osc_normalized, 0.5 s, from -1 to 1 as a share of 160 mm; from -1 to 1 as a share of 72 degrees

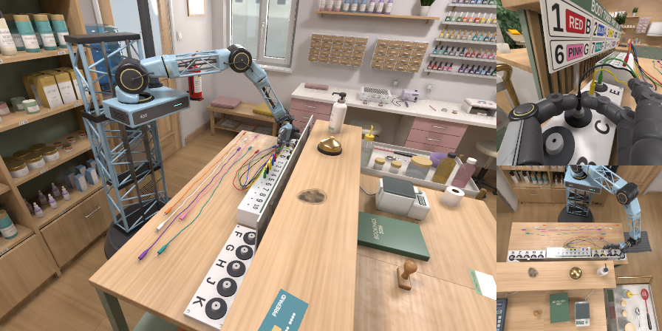R 707 445 58, 67 -73 -13, -73 -68 0, 4, tips 0 -14 158, 30 95 176, 0 13 161, -30 96 176. Camera 1168 -727 682, -46 72 -52, 83 56 4

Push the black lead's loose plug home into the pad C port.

[0.000, -0.005, -0.065, 0.000, 0.000, 0.000, 1.00, 0.000, 0.000, 0.000, 0.000, 0.000, 0.000, 0.000, 0.000, 0.000, 0.000, 0.000, 0.000]
